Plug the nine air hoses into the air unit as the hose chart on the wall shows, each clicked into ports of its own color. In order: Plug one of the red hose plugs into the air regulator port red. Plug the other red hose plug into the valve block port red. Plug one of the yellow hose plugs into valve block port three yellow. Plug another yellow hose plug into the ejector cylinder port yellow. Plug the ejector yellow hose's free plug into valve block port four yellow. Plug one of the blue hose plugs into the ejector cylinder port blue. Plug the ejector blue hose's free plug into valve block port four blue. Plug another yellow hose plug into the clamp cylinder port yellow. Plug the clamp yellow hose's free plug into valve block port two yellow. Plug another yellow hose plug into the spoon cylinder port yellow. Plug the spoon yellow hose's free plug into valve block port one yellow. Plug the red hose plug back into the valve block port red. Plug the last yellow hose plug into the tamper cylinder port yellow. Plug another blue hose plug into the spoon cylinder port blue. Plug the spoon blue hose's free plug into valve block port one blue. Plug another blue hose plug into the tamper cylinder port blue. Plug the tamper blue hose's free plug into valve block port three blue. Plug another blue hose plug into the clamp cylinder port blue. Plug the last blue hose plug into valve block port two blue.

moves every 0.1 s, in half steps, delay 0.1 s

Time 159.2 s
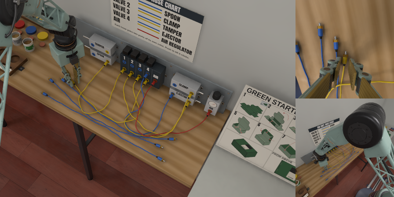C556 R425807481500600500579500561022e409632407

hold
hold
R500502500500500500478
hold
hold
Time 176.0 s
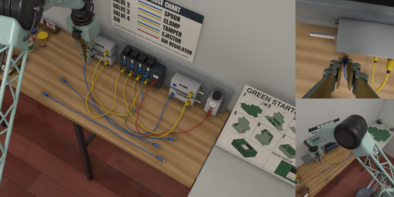C556 R440799511500600500586500449011e416646418

hold
hold
hold
hold
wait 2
R503500505495500503500
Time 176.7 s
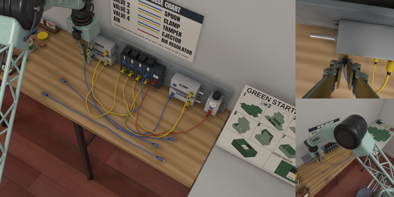C556 R440799511500600500586500449011e416645418

R507498511491500505500
R508500513
R507502511
R507500509
R507500511
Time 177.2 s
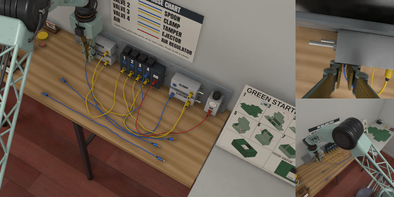C556 R441799514498600496586500449011e418650421

R508500513
R510500515
R510500515
R510500515
R508502513
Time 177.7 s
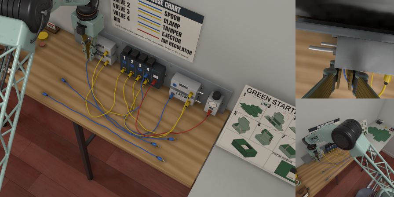C556 R442798516497600495586500449011e419652423

hold
R501500504
R500500498
R499500496
hold
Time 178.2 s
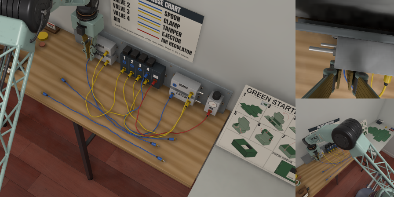C556 R442799516498600497586500449011e418651422

hold
R500500498
R500500500498500500511
hold
hold
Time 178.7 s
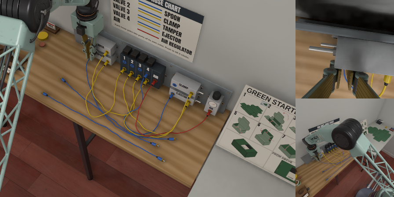C556 R442799516498600496586500449021e418652422

R500500498
hold
hold
R497480494
R492458487500504500500
R485430476502512500500
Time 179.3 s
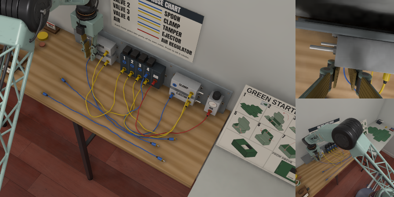C556 R442794514498600496586500448022e418649420

R485418466502520500500
R504420442500528500500
R529436423498534500500
R555466407498536502500
R572488399498536502500
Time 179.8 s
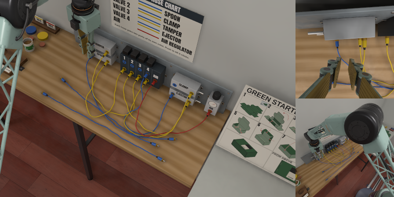C556 R445777498498600499570501428022e418630403

R581504396498536502500
R579510398496538499500
R579516398496538499500
R579524398496536499500
R579528398496536497500
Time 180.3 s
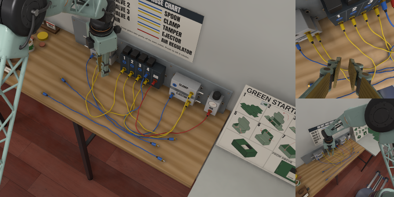C556 R466781471497600500542502409022e429622388

R576528399496536497500
R574528399496536497500
R577528397496536497500
R576528399496536497500
R578528400496536497500
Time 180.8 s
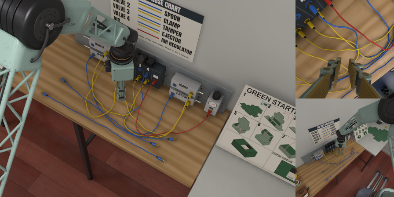C556 R486788445497600501509501400022e441619376

R576530399497536495500
R576528399497536495500
R576530399497536495500
R576528399496536497500
R569526408496532497500
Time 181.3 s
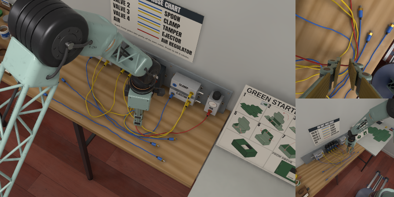C556 R506795418498600502476501403022e455619365

R561524422496528497500
R547518440497520495500
R534512456497512495500
R517506478
hold
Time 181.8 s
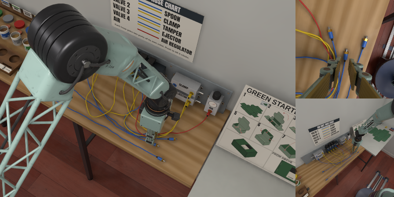C556 R517800404499600502461501408022e463620359

R500500502496500497500
hold
hold
hold
hold
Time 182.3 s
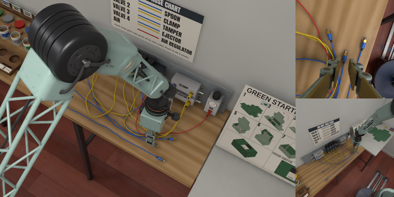C556 R517800404500600500461500408022e462620359

hold
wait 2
R502520502
R502538502
R502542500
R500528500
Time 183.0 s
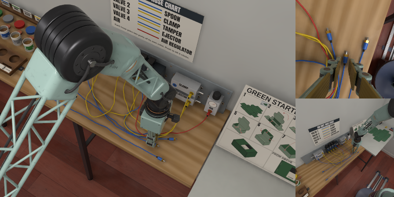C556 R517806404500600500461500408022e466624362

R500514500
hold
hold
R500500500500500500478
hold
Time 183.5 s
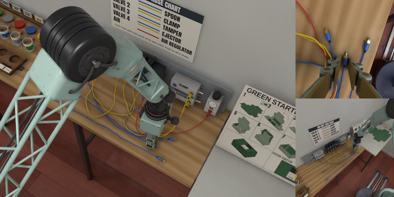C556 R517807404500600500461500408022e467624363

hold
hold
hold
hold
hold
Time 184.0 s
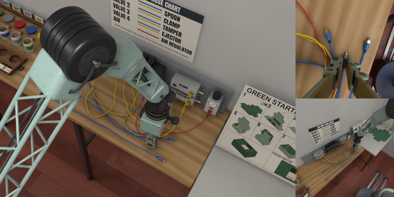C556 R517807404500600500461500408011e467625363

hold
R500478500500496500500
R497458506500488500500
R482446532500474500500
R465454566500462500500
R449462596498450502500
